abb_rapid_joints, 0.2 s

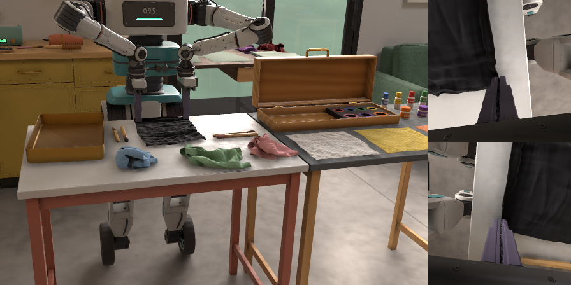R joints 95 14 -125 131 -109 62 30, 237 -63 22, 0 0 -100, 100 1 0, 2. L joints 83 35 -118 139 62 -74 20, 235 130 22, 0 0 -100, -100 -1 0, 2. Torso joints 388. Base. Camera 2111 -300 618, -90 27 -35, 27 96 3
T_ROB_R: MoveAbsJ [95.2,13.6,-124.7,131.0,-109.5,61.7,30.0], vmax, fine, tool0;
T_ROB_R: g_MoveTo 1.7;
T_ROB_L: MoveAbsJ [83.2,35.0,-117.8,138.7,61.7,-74.5,19.7], vmax, fine, tool0;
T_ROB_L: g_MoveTo 1.9;
Set_torso [387.8];
Set_base [0.0,0.0,0.0];

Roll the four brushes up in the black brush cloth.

T_ROB_R: MoveAbsJ [94.9,13.6,-124.8,131.1,-109.9,61.7,30.4], vmax, fine, tool0;
T_ROB_R: g_MoveTo 0.0;
T_ROB_L: MoveAbsJ [83.1,34.9,-117.8,138.9,61.6,-74.6,20.0], vmax, fine, tool0;
T_ROB_L: g_MoveTo 3.1;
